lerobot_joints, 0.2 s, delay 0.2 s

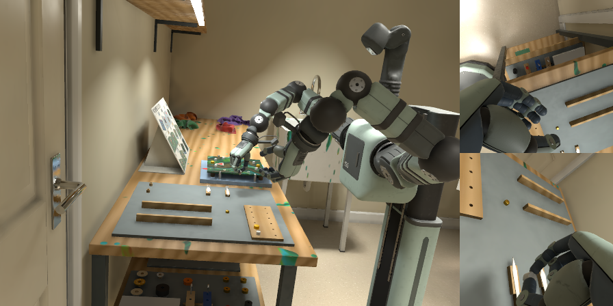R joints 131 49 52 120 38 -2 -61, 476 -144 92, 1 1 -100, 73 68 1, 2, tips 15 27 90, 16 47 92, 6 37 53, -9 36 47. L joints 145 72 68 93 84 -38 66, 473 335 267, 56 -79 -24, 14 -19 97, 25, tips 12 -21 105, 18 -58 106, 4 -58 106, -10 -58 102. Torso joints 623. Base. Camera 622 1201 500, -8 -97 -24, -99 5 9
{"right_j1.pos": 130.5, "right_j2.pos": 49.0, "right_j3.pos": 51.9, "right_j4.pos": 119.9, "right_j5.pos": 37.9, "right_j6.pos": -2.5, "right_j7.pos": -61.4, "right_grip.pos": 3, "right_thumb_x.pos": 14.5, "right_thumb_y.pos": 27.2, "right_thumb_z.pos": 90.2, "right_index_x.pos": 15.9, "right_index_y.pos": 46.8, "right_index_z.pos": 91.9, "right_middle_x.pos": 5.7, "right_middle_y.pos": 37.3, "right_middle_z.pos": 53.0, "right_ring_x.pos": -9.1, "right_ring_y.pos": 36.1, "right_ring_z.pos": 46.8, "left_j1.pos": 145.3, "left_j2.pos": 72.3, "left_j3.pos": 67.7, "left_j4.pos": 92.6, "left_j5.pos": 84.5, "left_j6.pos": -38.2, "left_j7.pos": 65.5, "left_grip.pos": 31, "left_thumb_x.pos": 12.1, "left_thumb_y.pos": -20.5, "left_thumb_z.pos": 104.6, "left_index_x.pos": 17.9, "left_index_y.pos": -58.0, "left_index_z.pos": 105.5, "left_middle_x.pos": 3.8, "left_middle_y.pos": -58.0, "left_middle_z.pos": 105.7, "left_ring_x.pos": -10.2, "left_ring_y.pos": -58.4, "left_ring_z.pos": 102.4, "t1.pos": 622.5, "forward.pos": 0.0, "left.pos": 0.0, "turn_left.pos": 0.0}

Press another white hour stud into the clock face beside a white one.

{"right_j1.pos": 133.1, "right_j2.pos": 60.2, "right_j3.pos": 46.7, "right_j4.pos": 109.3, "right_j5.pos": 40.6, "right_j6.pos": -13.6, "right_j7.pos": -79.6, "right_grip.pos": 1, "right_thumb_x.pos": 14.8, "right_thumb_y.pos": 32.8, "right_thumb_z.pos": 87.6, "right_index_x.pos": 16.9, "right_index_y.pos": 40.2, "right_index_z.pos": 88.2, "right_middle_x.pos": 5.7, "right_middle_y.pos": 37.4, "right_middle_z.pos": 53.0, "right_ring_x.pos": -9.1, "right_ring_y.pos": 36.1, "right_ring_z.pos": 46.8, "left_j1.pos": 145.3, "left_j2.pos": 72.3, "left_j3.pos": 67.7, "left_j4.pos": 92.6, "left_j5.pos": 84.4, "left_j6.pos": -38.2, "left_j7.pos": 65.6, "left_grip.pos": 31, "left_thumb_x.pos": 12.2, "left_thumb_y.pos": -20.3, "left_thumb_z.pos": 104.6, "left_index_x.pos": 18.4, "left_index_y.pos": -57.6, "left_index_z.pos": 105.5, "left_middle_x.pos": 3.8, "left_middle_y.pos": -58.0, "left_middle_z.pos": 105.6, "left_ring_x.pos": -10.1, "left_ring_y.pos": -58.3, "left_ring_z.pos": 102.4, "t1.pos": 622.7, "forward.pos": 0.0, "left.pos": 0.0, "turn_left.pos": 0.0}
